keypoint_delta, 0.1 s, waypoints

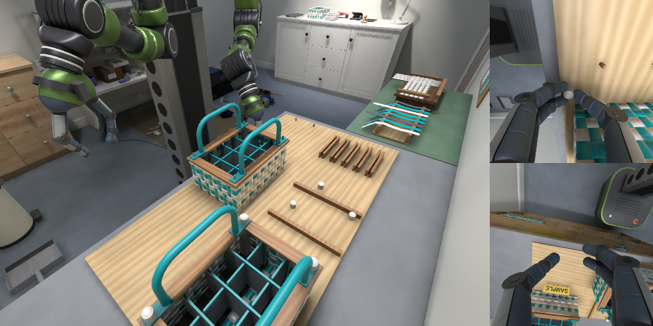R -320 274 408, 0 100 0, 38 0 92, 34, tips 0 -26 146, 12 25 147, -12 25 147. L 3 445 659, -7 99 -10, 70 -2 -71, 6, tips 0 11 145, 12 -13 147, -12 -12 146. Base. Camera 1273, -2 64 77, 100 3 0

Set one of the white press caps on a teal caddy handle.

R500500500501500503499500495t500500500i500501500m500501500 L504467503496501505505500497t500495499i500505499m500504500 B501500500
